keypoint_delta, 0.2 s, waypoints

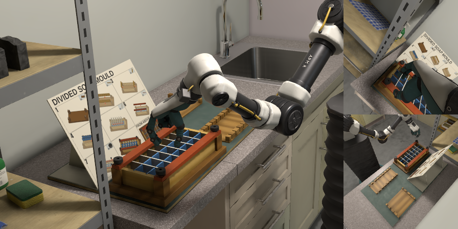R -48 626 1298, 0 100 0, -94 0 34, 38, tips 15 20 124, 24 73 125, 6 74 126, -10 41 66, -22 39 60. Base. Camera 815, -2 39 92, 100 6 0

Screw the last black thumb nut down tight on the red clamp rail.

R506486500507500507493500493t499500500i500500500m500500500r500500499l500500499 B501500501
